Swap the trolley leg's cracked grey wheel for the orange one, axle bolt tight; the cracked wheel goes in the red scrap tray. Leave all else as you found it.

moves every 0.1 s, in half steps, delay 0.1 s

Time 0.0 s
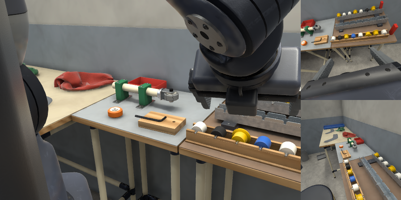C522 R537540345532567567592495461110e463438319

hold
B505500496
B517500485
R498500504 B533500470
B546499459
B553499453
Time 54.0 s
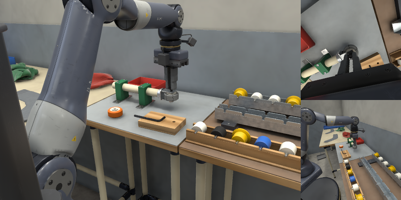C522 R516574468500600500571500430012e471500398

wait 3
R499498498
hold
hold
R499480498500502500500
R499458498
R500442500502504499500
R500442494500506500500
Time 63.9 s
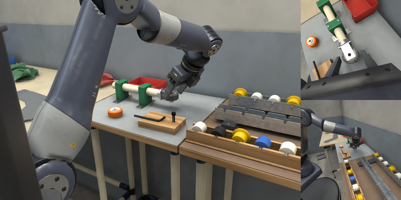C522 R516581468461582542573500568061e482501390

R496504501
hold
R500498500500500500460
R500498500500500500460
R500498500500500500460
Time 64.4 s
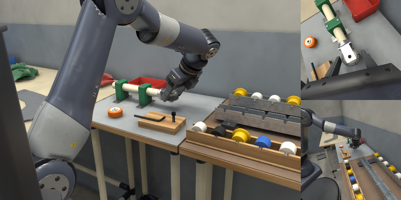C522 R515582469461582542573500568056e482501391

R499498498500500500460
R499500498500500500490
R499500498502500499490
R500498500502500499490
hold
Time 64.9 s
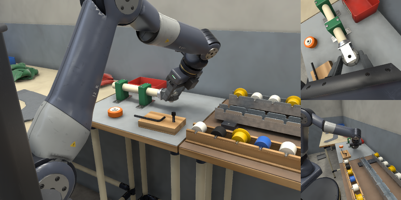C522 R515582469461582542573500568049e482501391

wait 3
R499498498
R505498495
R519498487
R533498477
R544498470500498500500
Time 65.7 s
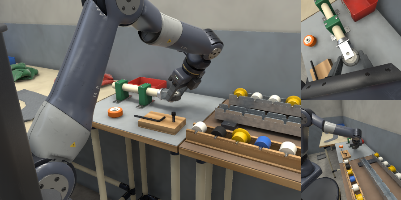C522 R518582467461582542573500568049e483501390

R547492473501494498500
R536468497509480485500
R525442522520464472500
R516420545526444458500
R513408557530430449500
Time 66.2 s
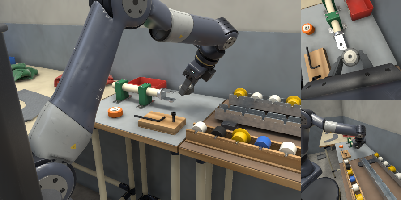C522 R528574466465583543557483580049e486503389

R509406564532422442500
R506410562532418440500
R502418562527416439500
R499428560523414438500
R496442557521414439500
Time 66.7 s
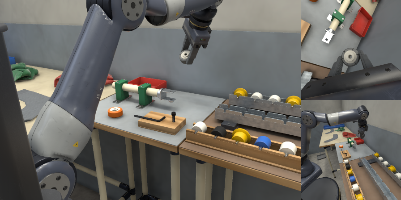C522 R530548485481588544461452579049e484505397

R493450553517414440500
R489460551515414438500
R484470550510412437500
R482480548506412436500
R479488545504414437500
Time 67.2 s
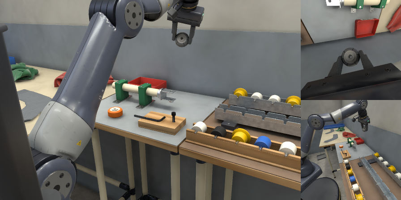C522 R527539499497589545401490514049e481511407

R476498542500412438500
R472506536496412437500
R468520537494412438500
R464528534489412437500
R461538531486414438500
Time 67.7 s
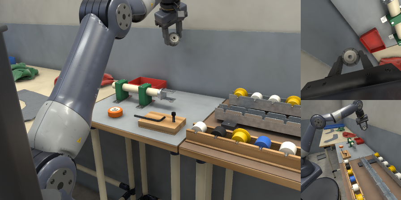C522 R519543510513589544433541438049e473510411

R458546528484414438500
R453558527479414437500
R450568523475416438500
R447578520472416439500
R445584519470418442500
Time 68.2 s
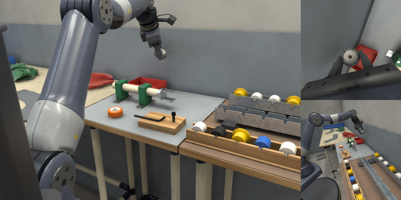C522 R508558517528586543514540410049e465507411

R448582516472428448500
R456574512474442457500
R467554507480458470500
R478536502487472481500
R490516501494486491500
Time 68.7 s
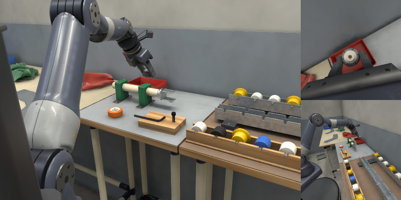C522 R496577521539582541572501430049e457509416

R498504499
hold
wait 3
R501496498
hold
hold
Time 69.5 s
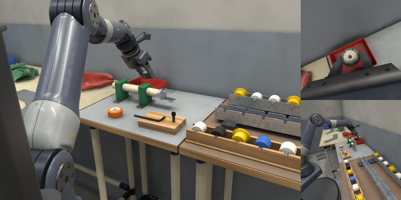C522 R495578521539582541573500431049e457509416

hold
R502514506501500498500
R502530514
R501542512
R501542504
R499540498
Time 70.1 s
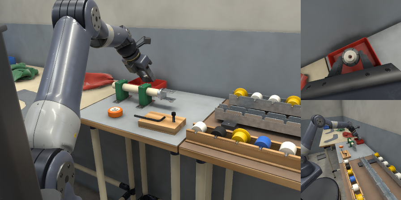C522 R496584523540582542573500431049e457512419

R501532498
R499518498
R499506498500500500513
hold
hold
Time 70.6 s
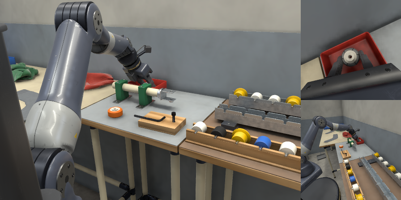C522 R496591523540582542573499431049e457514421

hold
hold
hold
hold
hold
R497476495
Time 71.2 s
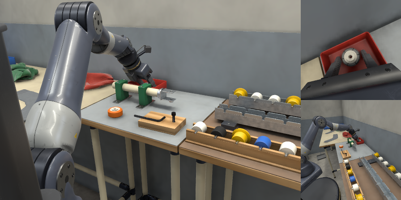C522 R496591523540582542573499431062e457514421

R494454491
R490438486503504503500
R489436482506512509500
R488438472518534522500
R488444462531558537500
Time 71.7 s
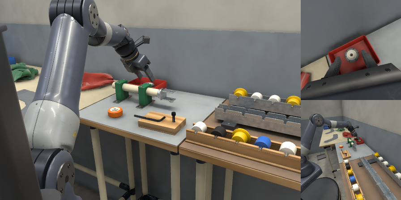C522 R494578520539582542568506427062e456507414

R488450454536574549500
R485454452537580554503
R485460450536582557500
R485464452534582557500
R485468452532584560500
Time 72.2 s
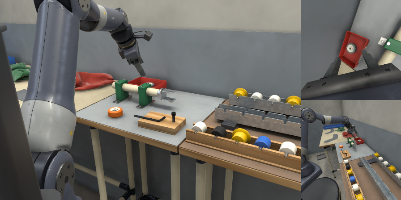C522 R490567509531584545503547412065e455499402

R485472452528584559500
R485476450526584559500
R485478450526584559500
R485482450524584560500
R485486452520584561503
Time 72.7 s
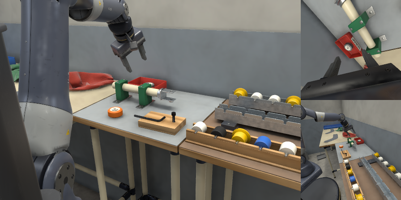C522 R485559495520585549415539466065e453491385

R485492452519586563500
R485496452517586564500
R485498450514584562500
R485502450513584563500
R485506452509586564500
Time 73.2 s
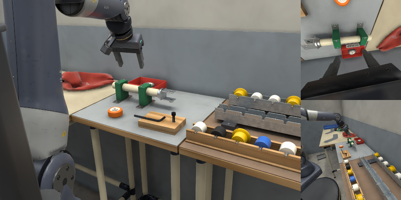C522 R481558482509585552412483543068e451487372

R485510452507584564500
R485516452505584565500
R485518452504584563500
R485522452500584564500
R485526450498582565503
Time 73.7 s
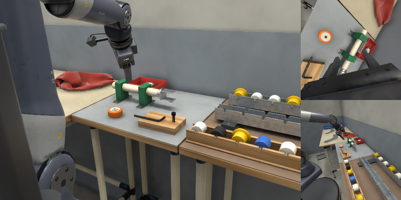C522 R477561469499584554490447584068e448485363

R485532450497584567500
R485534450495584567500
R483538453491582567500
R484542455490578563500
R485550467490570554500
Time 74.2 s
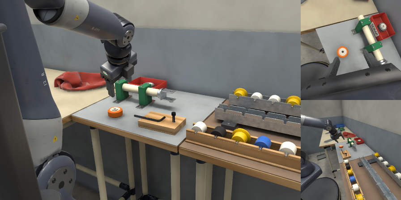C522 R473571457488583555577473558071e445485356

R485552481491556544500
R489546499495532526500
R494536510497512511500
R496520509
hold
